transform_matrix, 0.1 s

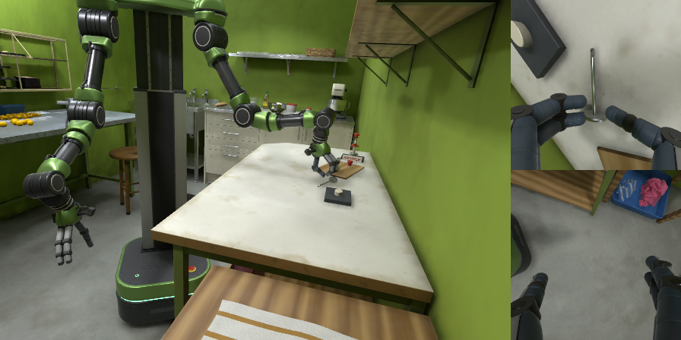R 563 -246 685, 29 20 -94, 95 -21 24, 126, tips 0 -75 146, 12 74 147, -12 74 147. L 486 655 880, 39 20 -90, -88 -20 -43, 22, tips 0 20 130, 12 -19 131, -12 -19 130. Base. Camera 1463 39 1236, -91 28 -30, 28 96 7
right matrix: 0.151 0.946 0.286 0.563 0.957 -0.213 0.199 -0.246 0.249 0.243 -0.937 0.685; gripper: 0.126; thumb: 0.000 -0.075 0.146; index: 0.012 0.074 0.147; middle: -0.012 0.074 0.147
left matrix: 0.267 -0.881 0.390 0.486 -0.958 -0.201 0.203 0.655 -0.100 -0.428 -0.898 0.880; gripper: 0.022; thumb: 0.000 0.020 0.130; index: 0.012 -0.019 0.131; middle: -0.012 -0.019 0.130
base: 0.000 0.000 0.000

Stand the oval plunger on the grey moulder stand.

right matrix: 0.151 0.946 0.287 0.563 0.956 -0.213 0.200 -0.247 0.250 0.244 -0.937 0.685
left matrix: 0.240 -0.945 0.224 0.499 -0.965 -0.207 0.162 0.660 -0.107 -0.255 -0.961 0.865; index: 0.012 -0.018 0.131
